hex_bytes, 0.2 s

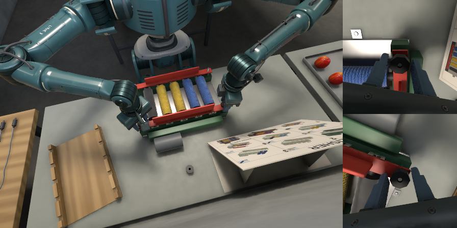R -156 577 260, 0 100 0, -67 0 -74, 39. L 178 578 339, 0 100 0, -1 0 -100, 39. Base. Camera 1491, -6 89 46, 100 7 0

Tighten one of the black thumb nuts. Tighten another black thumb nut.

8007FF7FC7FE803724A5E8018058027FE801724A5C800800800
